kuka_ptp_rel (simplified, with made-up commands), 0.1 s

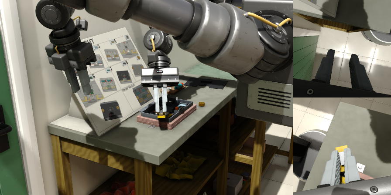R joints 91 5 -93 101 -55 17 -115, 386 105 69, -34 46 -82, 81 58 0, 9. L joints 133 52 -125 113 -67 31 -116, 474 329 186, 2 -26 -97, -100 -5 0, 27. Torso joints 683. Base. Camera -169 944 486, 55 -76 -35, -82 -58 -3

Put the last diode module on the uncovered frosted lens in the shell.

R: PTP_REL {A1 -0.48, A2 3.68, A3 0.57, A4 3.85, A5 0.09, A6 -2.65, A7 3.27}
R: GRIP(6.1)
